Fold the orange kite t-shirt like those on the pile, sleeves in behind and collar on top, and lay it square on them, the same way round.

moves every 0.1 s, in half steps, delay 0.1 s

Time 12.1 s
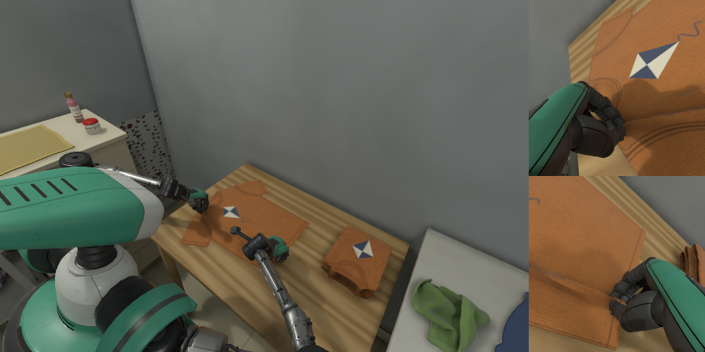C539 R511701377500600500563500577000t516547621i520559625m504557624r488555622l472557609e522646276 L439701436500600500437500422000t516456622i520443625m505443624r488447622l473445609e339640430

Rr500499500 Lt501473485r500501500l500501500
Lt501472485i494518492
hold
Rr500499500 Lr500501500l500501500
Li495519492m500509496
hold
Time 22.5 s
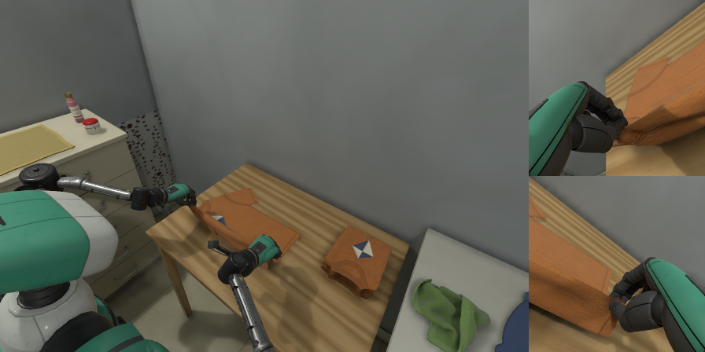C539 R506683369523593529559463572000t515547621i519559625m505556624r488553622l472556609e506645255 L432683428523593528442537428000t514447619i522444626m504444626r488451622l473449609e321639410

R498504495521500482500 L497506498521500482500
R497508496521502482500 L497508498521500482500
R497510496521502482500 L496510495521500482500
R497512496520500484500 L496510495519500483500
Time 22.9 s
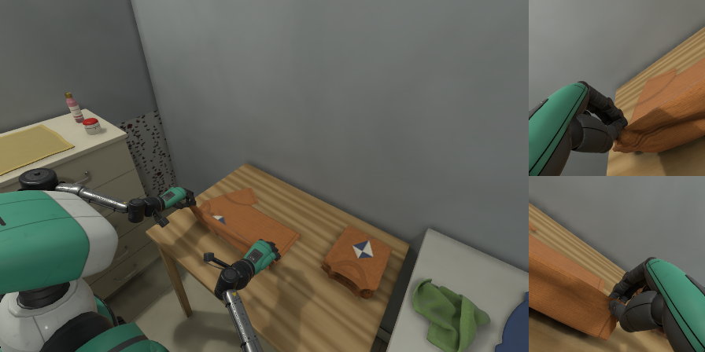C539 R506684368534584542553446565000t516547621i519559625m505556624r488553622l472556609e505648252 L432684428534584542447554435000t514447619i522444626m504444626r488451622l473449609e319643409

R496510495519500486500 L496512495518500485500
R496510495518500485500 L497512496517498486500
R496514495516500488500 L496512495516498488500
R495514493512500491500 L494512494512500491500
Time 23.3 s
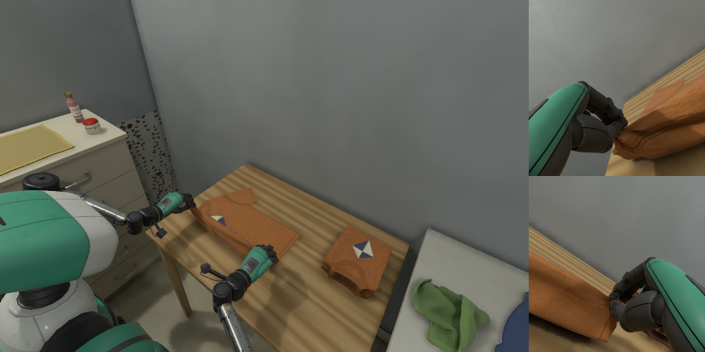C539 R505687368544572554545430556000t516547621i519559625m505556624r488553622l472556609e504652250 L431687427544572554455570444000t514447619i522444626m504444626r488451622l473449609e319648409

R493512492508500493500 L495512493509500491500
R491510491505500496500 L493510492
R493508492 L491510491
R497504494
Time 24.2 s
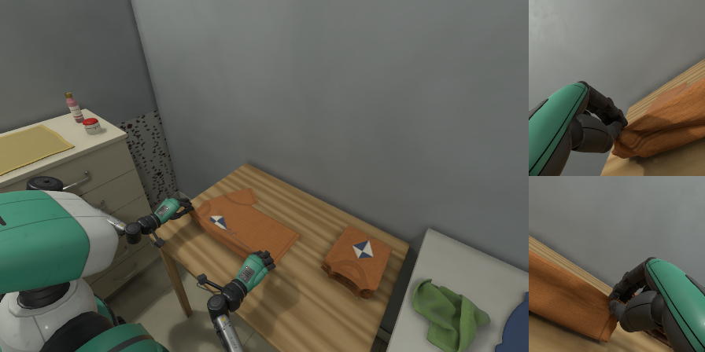C539 R503690365547567558542426552000t516547621i519559625m505556624r488553622l472556609e504654249 L430690425547567558458574448000t514447619i522444626m504444626r488451622l473449609e318650408

hold
L498500499
R499502497 L497502496
R496506495 L496506495e499494502
R495508493 L495508493
R491508491 L491508491
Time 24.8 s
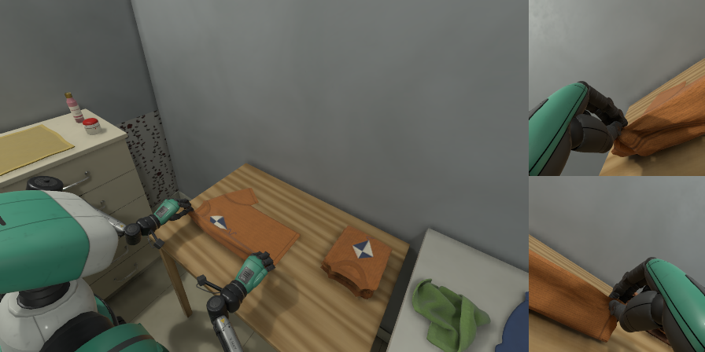C539 R502691365547567558542426552000t516547621i519559625m505556624r488553622l472556609e504654249 L429690425547567558458575448000t514447619i522444626m504444626r488451622l473449609e318650408

R491508488 L491510488
R491508488 L488508489
R490510485 L489508487
R490508485 L489508487
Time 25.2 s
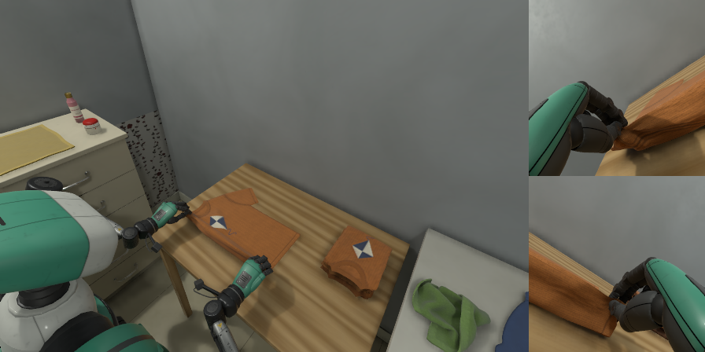C539 R500693362547567558542426552000t516547621i519559625m505556624r488553622l472556609e503654247 L427693422547567558458575448000t514447619i522444626m504444626r488451622l473449609e317651408

R489508487 L487510486
R487508486 L487510486
R487510486 L490508485
R489510487 L490508485
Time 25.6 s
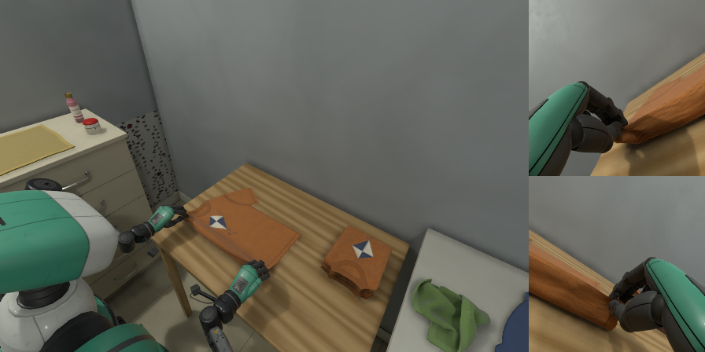C539 R498694359547567558542426552000t516547621i519559625m505556624r488553622l472556609e502655246 L425694419547567558458575448000t514447619i522444626m504444626r488451622l473449609e316652407

R491508488 L489508487
R492506489 L490508490
R493506492 L492506493
R495506493 L496506495
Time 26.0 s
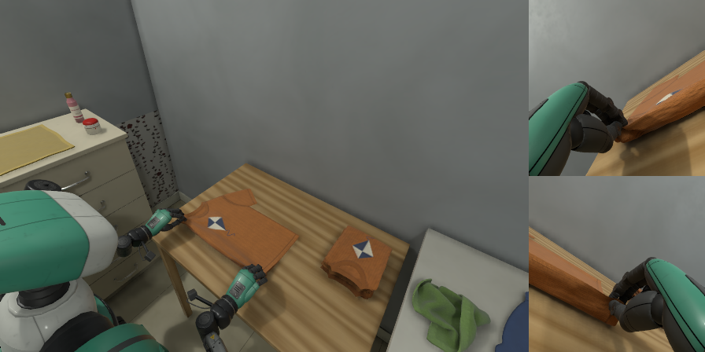C539 R496696357547567558542426552000t516547621i519559625m505556624r488553622l472556609e502655245 L422696417547567558458575448000t514447619i522444626m504444626r488451622l473449609e315653406

L497504496
hold
hold
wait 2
R502502501495500504500 L501502503495500504500
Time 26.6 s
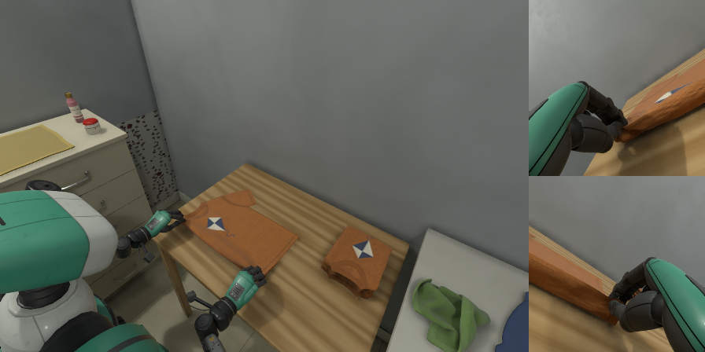C539 R496697356547567558542426552000t516547621i519559625m505556624r488553622l472556609e502655244 L422697416547567558458574448000t514447619i522444626m504444626r488451622l473449609e315653406

R501506503492500507500 L503504504492500507500
R501506503489500508500 L503504504489500508500
R501502503489500508500t504524487 L502504501489500508500t505481489
R502500501t503517492i501484494m500495498r500501500l500501500 L500502500494500506500t504488494i498515493m500508496r499498500l500498501
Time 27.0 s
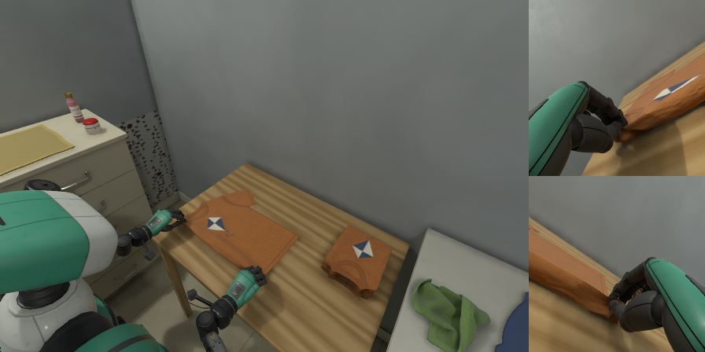C539 R496698357544572554545430556000t516547621i519559625m505556624r488553622l472556609e502655245 L422698417544571554455570444000t514447619i522444626m504444626r488451622l473449609e315652406

Rt501502500i501492498m500499500r500503500l500503500 Lt502504501i499506497m500503498r499494500l499494501
R500500500499500502500t499490503i501498500m499501501r500504500l500504500 Lt501515505i499499499m500499500r500492500l500493500
Rt498489503r500504500 Lt501518506i498498500
Rt498489503 Lt500516504m500498500l500496500
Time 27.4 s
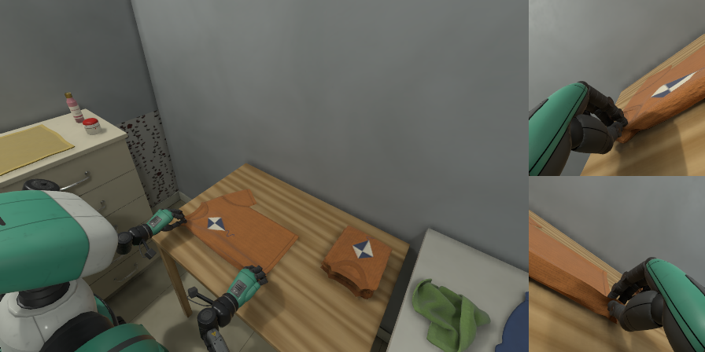C539 R496698357542574552547433558000t516545622i521558626m504557625r488556622l472558609e502654245 L422698417542574552454567443000t515451620i522446625m504444625r487445621l472444610e315652406

Rt500492501i500502500m500503500r500503500l500503500 Lt500508501i499497500m500497500r500497500l500496500
R500498500t500496500i500503500r500503500l500504500 L501498498497500501500t500504500i500497500m500496500r500496500l500496500
R500496500497500501500l500503500 L501496498496500503500t500501500i500498500m500498500r500497500
R500496500495500504500t500497500i500505500m500504501r500505500l500504500 L500496500495502504500t500504500i500495500m500495500r500495500l500495500
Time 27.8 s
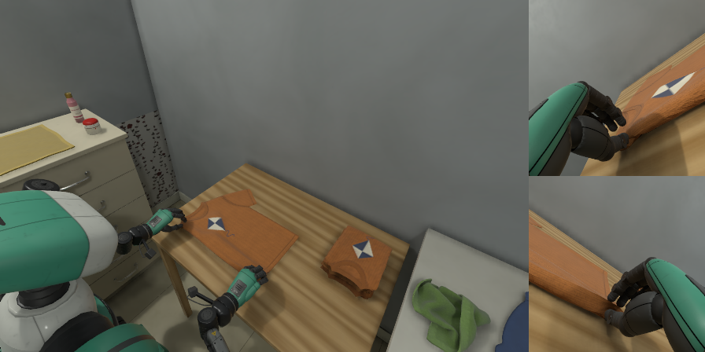C539 R496698357542575552547434558011t515533624i521559625m504560625r488560622l472562609e502654245 L423698417542575552453566442011t515466624i521441625m504440625r488440621l472438609e315651406

R502496501492500507500t500498500i500503500r500503500 L500496500492502507500t500502500i500497500m500498500r500498500l500497500
R503496504490500510500t500494500i500506500m500506500r500506500l500506500 L501496503488500509500t500506500i500494500m500494500r500494500l500494500
R503498504490500510500t500498500i500502500m500502500r500502500l500502500 L503494504485500515500t500503500i500498500m500498500r500498500l500498500
R503494504481500514500t500493500i500506500m500506500r500506500l500506500 L503492504478500520500t500507500i500494500m500493500r500493500l500494500
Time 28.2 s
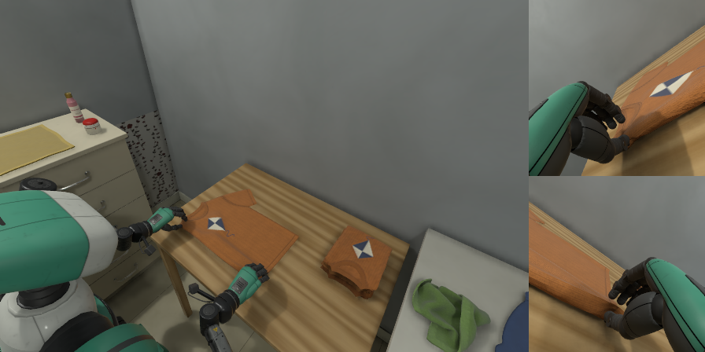C539 R496698357537580547551440562020t515529624i521565625m504565625r488565622l472568609e502652245 L423698417538580546449559437020t515470624i521435625m504436625r488435622l472433609e314649406

R502488501469500524500t500498500i500502500m500502500r500502500l500502500e507474508 L502488501474500522500t500502500i500498500m500498500r500498500l500498500e503472506
R500484500467498527500t500493500i500507500m500507500r500507500l500507500e508472511 L502486501471500523500t500507500i500493500m500493500r500494500l500494500
R501484503469498526500t500498500i500502500m500502500r500502500l500502500e508478518 L503486504470500525500t500502500i500498500m500498500r500498500l500498500
R503486504470500525500t500493500i500506500m500507500r500506500l501506500 L503486504470500525500t500507500i500493500m500494500r500494500l500493500
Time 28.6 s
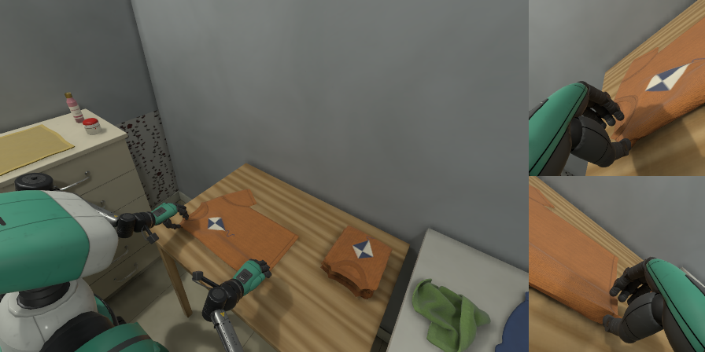C539 R497696357524593529558463572031t515524624i521570625m504570625r488571622l472573609e504648247 L423696417524593529442537428031t515476624i521430625m504430625r488430622l472428609e315644407

R503482504470500525500t500498500i500502500m500502500r500501500l501501500 L503484502472500526500t500502500i500498500m500498500r500498500l500498500
R501478503474500522500t501494500i500506500m500506500r500506500l500506500 L503478502474502522500t500506500i500494500m500494500r500494500l500494500
R503474504478500520500t501498500i500502500m500501500r500502500l500502500 L504474505476502519500t500502500i500499500m500498500r500498500l500499500
R505472507480500516500t500495500i500504500m500504500r500505500l500505500 L505472507480500516500t500505500i500496500m500496500r500496500l500496500
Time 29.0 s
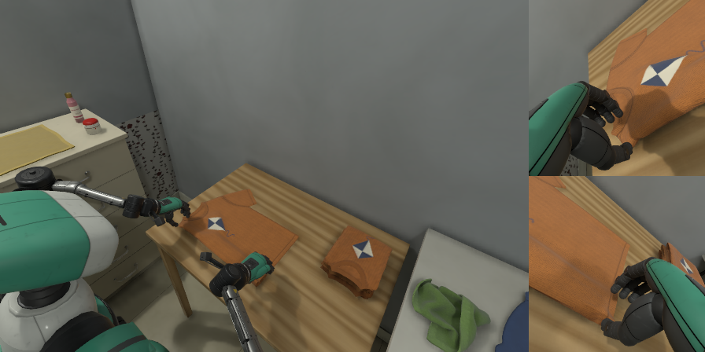C539 R497692357508599510563488577041t515519624i521575625m504575625r488575622l472578609e506645253 L423692417508599509437512423041t515481624i521425626m504425625r488424622l472422609e319639409

R509472512483500514500t500497500 L510472510486500513500r500497500
R513474518 L516474516492500507500
R520478525 L521478523r500499500
R527484533500500500500 L527484533e526486507
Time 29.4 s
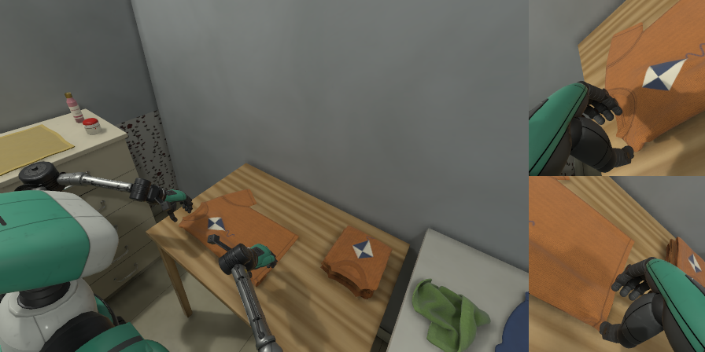C539 R499687360500600500563500578047t515516624i521578625m504578625r488579622l473581609e507643259 L425687420500600500437500422047t514484624i521422626m504422625r488421622l472420609e324637411

R534490542 L534490542
R539498549e505494540 L541498550
R543504554 L544504552
R543508554 L544508552
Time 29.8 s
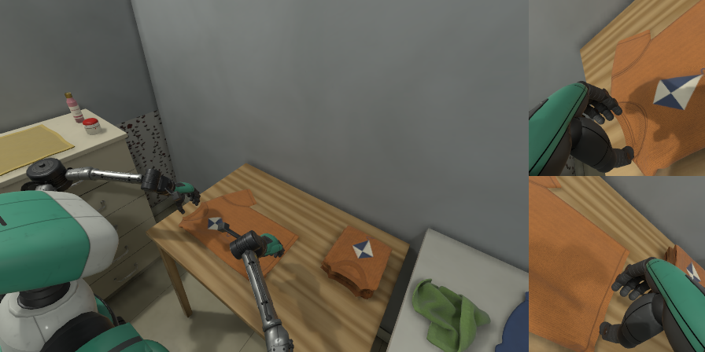C539 R506685369500600500563500578047t515516624i521578625m504578625r488579622l473581609e508642268 L433685429500600500437500422047t514485624i521422626m504422625r488421622l472420609e332635413

R544514552 L544512552
R541516550 L543514551
R537516545 L538518546
R530516537 L530518537
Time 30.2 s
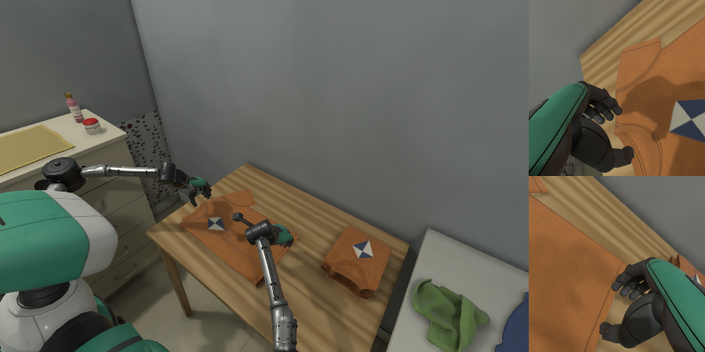C539 R515688379500600500563501578047t515516624i521578625m504578625r488579622l473581609e509644275 L441688439500600500437500423047t514485624i521422626m504422625r488421622l472420609e339636415

R524516527 L523516529
R513510514 L513510514
R504504505
hold
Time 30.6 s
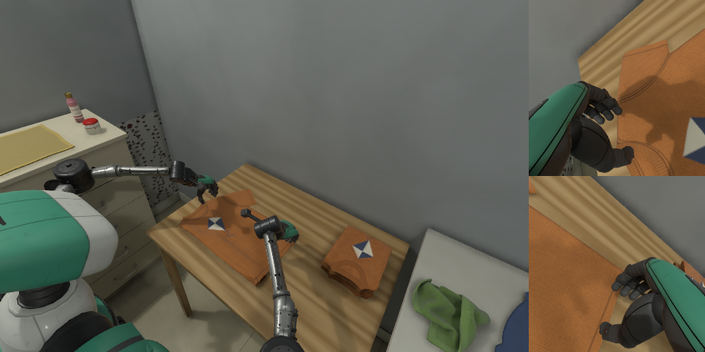C539 R520691386500600500563500578047t515516624i521578625m504578625r488579622l473581609e508645281 L446691446500600500437500423047t514485624i521422626m504422625r488421622l472420609e345637416

hold
hold
hold
R503506504 L505508503
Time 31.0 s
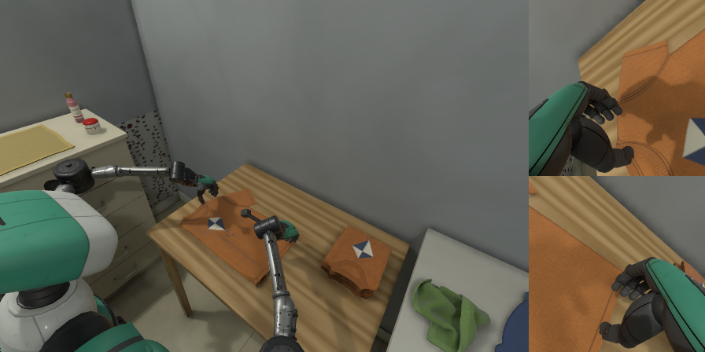C539 R520691386500600500563500578047t515516624i521578625m504578625r488579622l473581609e508645281 L446691445500600500437500422047t514485624i521422626m504422625r488421622l472420609e345637416

R507516508e500498509 L509516505e512500500
R509522512 L510522506e513500501
R509520512 L513520505
R509520509 L513520505
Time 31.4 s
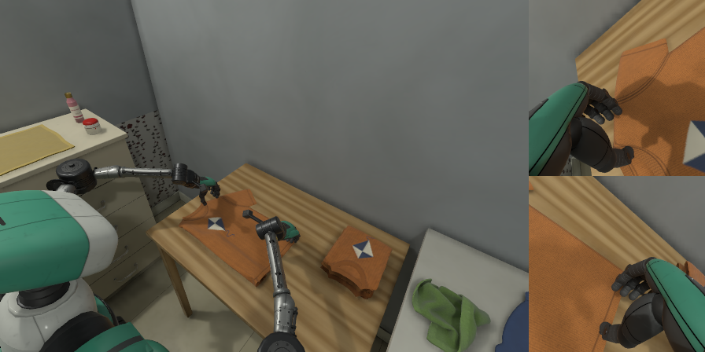C539 R521695388500600500563500578047t515516624i521578625m504578625r488579622l473581609e508646283 L448695447500600500437500422047t514485624i521422626m504422625r488421622l472420609e348638416

R507518508 L510518503
R504516505 L505516503
R501512503 L502510501
R500510500 L500508500
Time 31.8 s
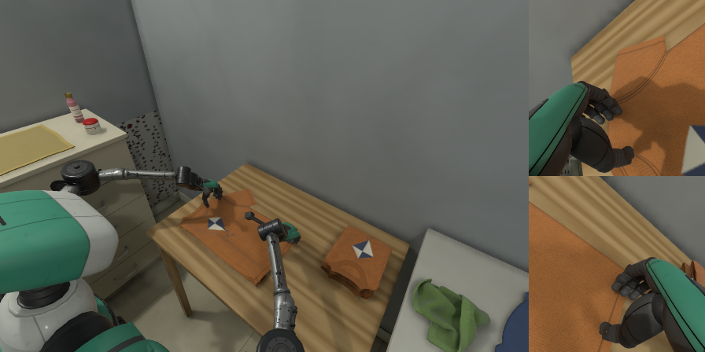C539 R522699389500600500563500578047t515516624i521578625m504578625r488579622l473581609e508647284 L450699447500600500437500422047t514485624i521422626m504422625r488421622l472420609e349639416

R500508500 L500510500
R500508500 L500510500
R500508500 L498508499
L498504499
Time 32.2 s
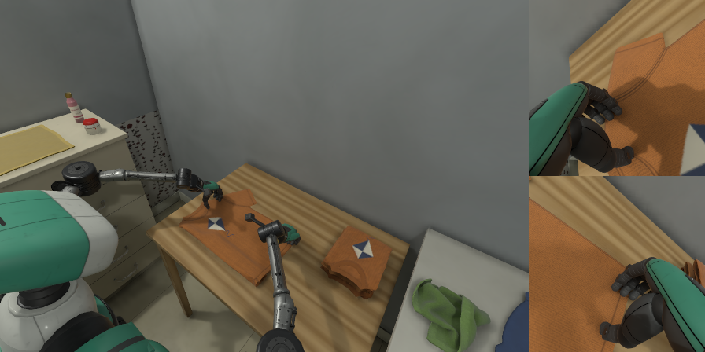C539 R523701389500600500563500578047t515516624i521578625m504578625r488579622l473581609e507648285 L450701447500600500437500423047t514485624i521422626m504422625r488421622l472420609e350640416

hold
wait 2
R500502500 L500500500
Rt500501500r500498500l500498500 L500502500t501499500i500501500r500502500l500502500
R499502497i500499500m500498500 Lt501495500i500503500m500501500r500506500l500506500
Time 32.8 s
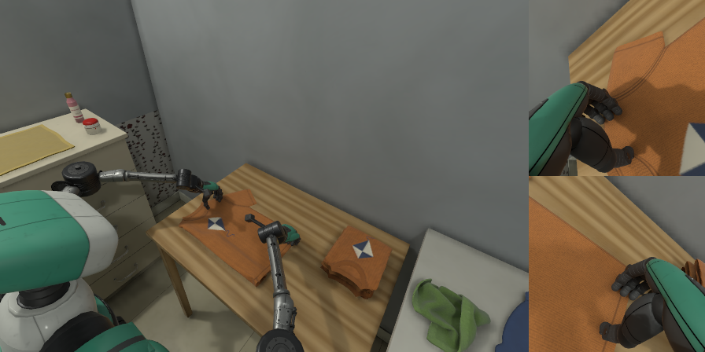C539 R523701389500600500563500578047t515515624i521578625m504578625r488579622l473581609e507648285 L450701447500600500437500422047t514485624i521422626m504422625r488421622l472420609e350641416

R497500496t500503500i500497500m500497500r500497500l500498500 L499500497t501489498i500506499m500503499r500506500
R497500496t500506500m500498500r500495500l500495500 L497500496t501480496i500510498m500506499r500505500
R497500496t501517497i499492499m500496499r500495500l500495500 Lt502473493i499515497m500509498r500504500l500503500
Rt502528492i499486497m500492498r500495500l500495500 L497500498t502481495r500504500l500504500
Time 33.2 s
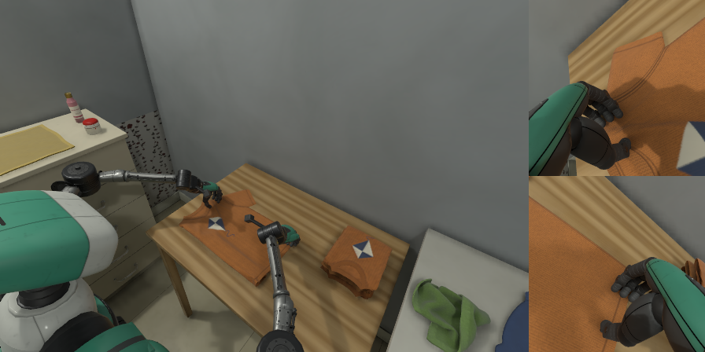C539 R522701389500600500563500578037t515523624i521574625m504575625r488573622l473575609e507648284 L449702447500600500437500422020t516465621i521433624m504428624r488428622l472426609e349641416

R497500496t503530490i499483496m501490498r500496500l500496500 L497498496t501492498i500507499m500506499r500505500l501506500
R497500496t502517495m500492499r500495500l500495500 L497498496t499503503i500501501m500504501r500506500l501506500
Rt500502501i500496500m500495500r500494500l500493500 L497498496t499507503i500499501r500505500l500505500
R497500498t499494504i500499501r500493500l500493500 Lt499508503i500497501m500500501r500501500l500501500
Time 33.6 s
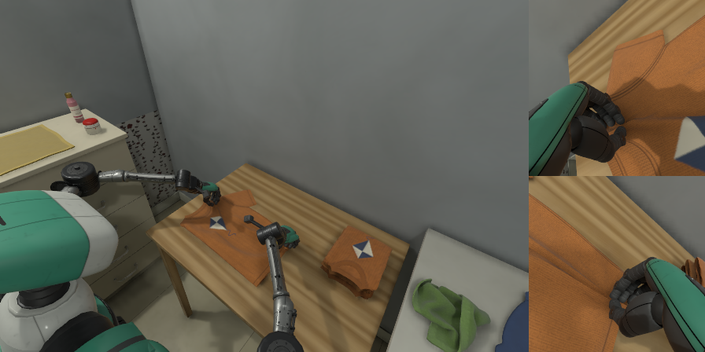C539 R522701388500600500563500578001t517547618i520560623m504565623r488567622l472569609e508648284 L449701446500600500437500423009t516460621i520439624m504434624r488435622l473433609e349641416

Rt499492504i500500501m500499501 L497500496t499510503i501495502m500499501r500498500l500498500
R497500496t499491503i501503501m500501501r500499500l500499500 Lt499511503i501494502m500498501r500496500l500496500
Rt499489503i501504502r500502500l500502500 L497498496t499507502i500497501m500500501r500499500l500499500
R497498496t499488503i501505502m500502501r500504500l500504500
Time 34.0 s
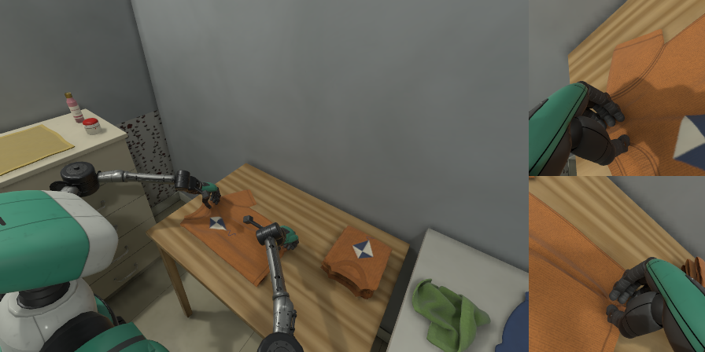C539 R521701388500600500563500578010t516538622i521561624m504565624r488563622l472565609e508648283 L449701446500600500437500423022t515470624i521434625m504433625r488433622l472431609e348641416

Rt499493502i500502501m500500501r500501500l500501500 L497500498t500500501i500502500m500503500r500502500l500502500
R497500496t499496502i500501501 L497500498t500495499m500502499r500506500l500506500
Rt500500501i500499500m500498500r500497500l500498500 L497500496t501488497i500506499m500503499
R497500496t500504499i500498499r500494500l500494500 L497500496t502480494i500510497m500505498r500505500l500505500
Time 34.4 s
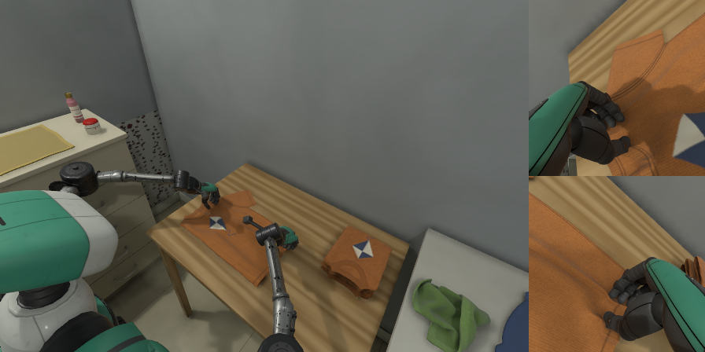C539 R521701387500600500563500578019t515530624i521564625m504565625r488565622l472567609e508648282 L448701445500600500437500423016t515467623i521436625m504435625r488438622l472436609e348641416

R497500496t501513496i500493498m500496499r500494500l500494500 Lt502477492i499512496m501506498
R497500496t502521493i499489497m500494498 L497500498t502479490i499512495m501507497r500502500l500502500
R497500496t503525489i499486495m500493497 Lt502482491i499512496m500506498r500502500l500502500
Rt503523489i499487495m500493497r500499500l500499500 L497498496r500502500l500502500
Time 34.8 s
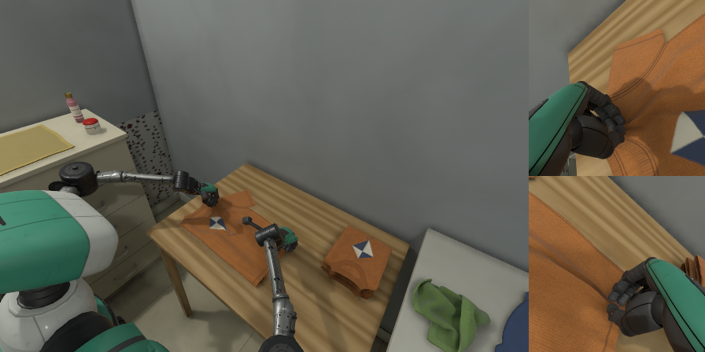C539 R520701386500600500563500578000t516544620i521557624m504560624r488559622l472561609e508648282 L447702445500600500437500422000t516454620i520441624m505442622r488440622l472439609e347641416

R499500497m500495498r500498500l500498500 Lt503482491i500514495m500504500r500502500l500502500
R497500496t503518490i500485494m501495498 L497498496t503480490i500516494m500504499r500503500l500502500
Rt503518490i500483493m501495498r500497500l500497500 L497500496t503479489i500517494m500505499l500502500
R497500498t503517491i499482493m500495499 L497500496t503479489r500502500l500503500
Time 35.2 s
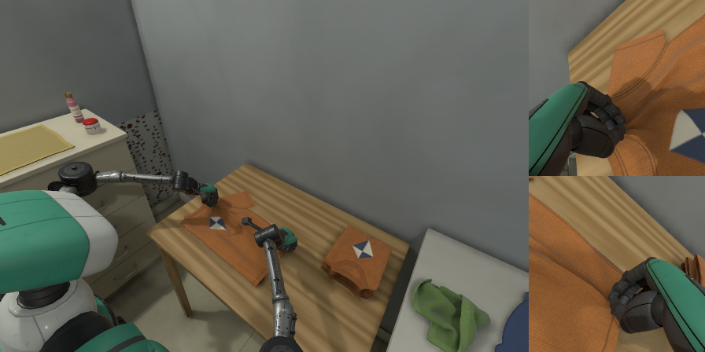C539 R520701386500600500563500578000t517550618i522559625m504556622r488557622l472559609e508648281 L447701444500600500437500422000t516453620i521441624m504444623r488443622l472441609e347641416

R497500498m500495499 Lt503478488i499519493m501505498r500502500
R497500496t502516491i498482493m500494498r500498500l500499500 L497500496t503478488m501505498r500502500l500502500
R497502496t503517491i498481492m500493498l500498500 Li498517493r500502500l500502500
Ri498481492r500498500 Lm500505498r500502500
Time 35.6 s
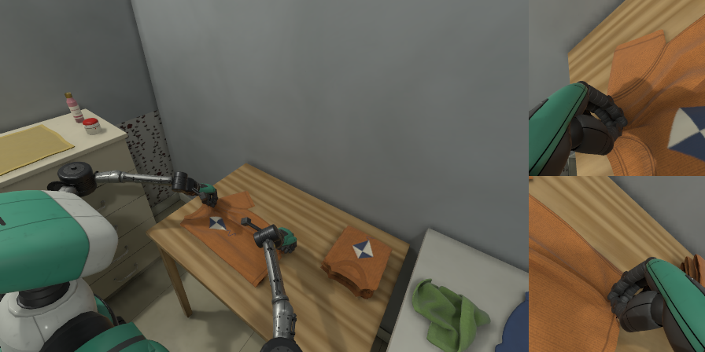C539 R519701385500600500563500578000t516552618i521558625m504555623r488554622l472556609e508648281 L447701443500600500437500422000t516447618i524445624m505446623r488446622l472444610e346641416

Ri499480492l501498500
Rt504517490m501493497r500498500 Lm500505499l501501500
Rt504516491i498481492l500498500 Lr500501500
R500498500i495488495m501495498r500498500l500498500 Lt503484491l500501500
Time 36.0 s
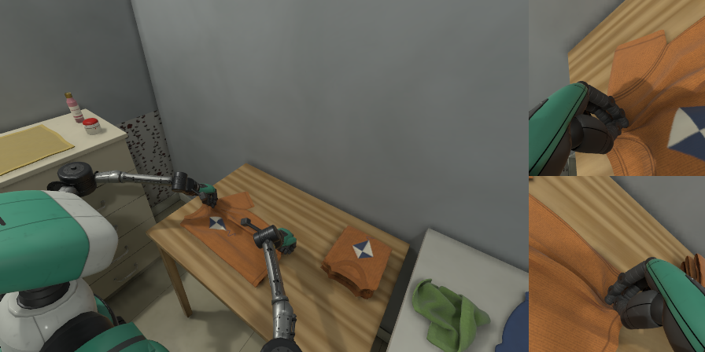C539 R519702385500600500563500578000t516559615i524548622m504552623r488552622l473555609e508649281 L447702444500600500437500422000t516445617i524447624m504448623r488447622l472445610e346641416

Rm501495498 Li495514494r500502500l500501500
Rt501484509i500503503m500499502r500495500l500495500 Lt499515507i496498502m500498502r500503500l500503500
Rt501485509i499502502 Lt500511507i498501501m500501502r500505500l500505500
Ri499499501m500497501 Li500504500
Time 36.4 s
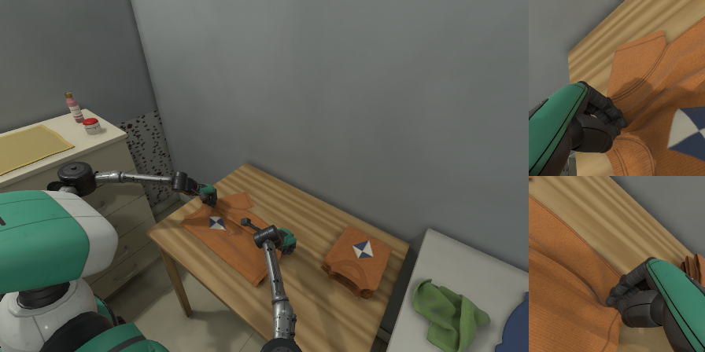C539 R519701385500600500563500578000t514557618i522551625m503552625r488548622l472550609e508648281 L447701443500600500437500422000t515447620i522444626m504449624r487450622l472449610e346641416

Rt501489507i499496500m501495501 Li499507499m500503501
Rm501495500 Lt500506504i499508499m500504501
Rt501491504 Li499509498m500504500
Rt502503498i498487495m501492496 Lt501502500i498510496m501503498
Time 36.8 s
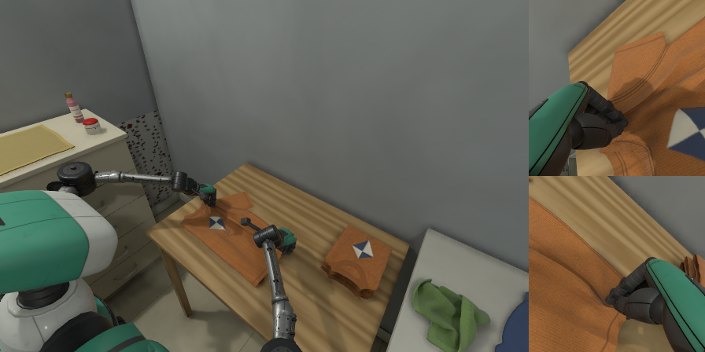C539 R519701385500600500563500578000t514556621i523553627m503550627r488547622l472549609e508648281 L447701443500600500437500423000t514448623i523444627m504451626r487453622l472451610e346641416

Rt504516491i496480491m502489494 Lt503485493i497519493m501508496
Rt505524485i495476488m502487492 Lt505473485i496525489m502511494
Rt505524486i495478489m501487493 Lt505471484i495526488m502512494
hold
